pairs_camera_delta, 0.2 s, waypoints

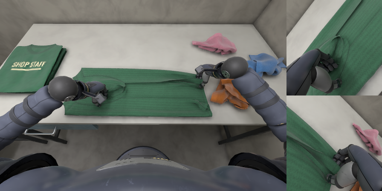R 289 -69 631, 0 56 83, 1 -83 56, 30, tips 15 24 125, 21 69 125, 4 69 125, -12 70 122, -28 72 110. L -191 24 569, -5 60 80, -31 75 -58, 30, tips 15 -24 124, 21 -69 126, 4 -70 125, -13 -70 122, -28 -71 109. Base. Head 0 60. Camera 1334, 0 -50 -87

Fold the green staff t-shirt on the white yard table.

R: position x=+0 y=+15 z=-9 rotation rx=-1.0 ry=+0.0 rz=+0.0 grip=-1 thumb thumb_x=+0 thumb_y=-1 thumb_z=+0 index index_x=+0 index_y=+0 index_z=+0 middle middle_x=+0 middle_y=+0 middle_z=+0 ring ring_x=+0 ring_y=+0 ring_z=+0 little little_x=+0 little_y=+0 little_z=+0 | L: position x=+7 y=+10 z=-6 rotation rx=-2.5 ry=+0.8 rz=+2.4 grip=+1 thumb thumb_x=+0 thumb_y=+0 thumb_z=+0 index index_x=+0 index_y=+0 index_z=-1 middle middle_x=+0 middle_y=+0 middle_z=+0 ring ring_x=+0 ring_y=+1 ring_z=+0 little little_x=+0 little_y=+0 little_z=+0 | base forward=+0 left=+0 turn_left=+0.0
